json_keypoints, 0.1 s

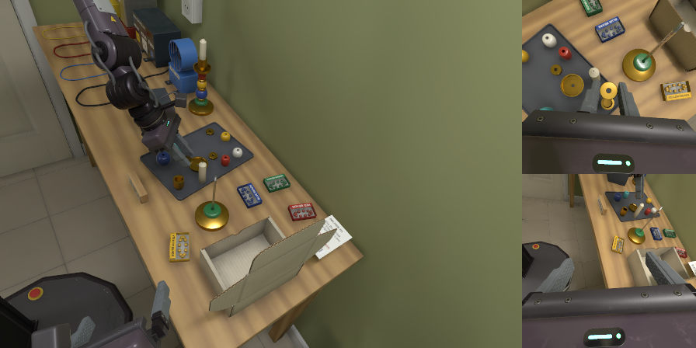R 354 -191 210, 10 82 -57, 91 16 38, 110. L 469 188 129, 54 -16 -82, -28 -96 0, 27. Base. Camera 434 -366 713, 27 61 -74, 96 -22 17
{"right": {"points": [342.5, -289.4, 278.4, 294.8, -201.3, 185.7, 413.3, -181.0, 235.2]}, "left": {"points": [403.7, 206.9, 227.7, 462.4, 165.6, 128.7, 475.7, 210.4, 128.9]}, "base": [0.0, 0.0, 0.000]}

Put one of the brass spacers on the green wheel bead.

{"right": {"points": [342.5, -289.3, 278.6, 294.8, -201.2, 185.9, 413.3, -181.0, 235.3]}, "left": {"points": [416.6, 170.5, 264.7, 475.9, 131.8, 165.7, 487.7, 171.2, 165.8]}, "base": [-0.1, 0.0, 0.000]}
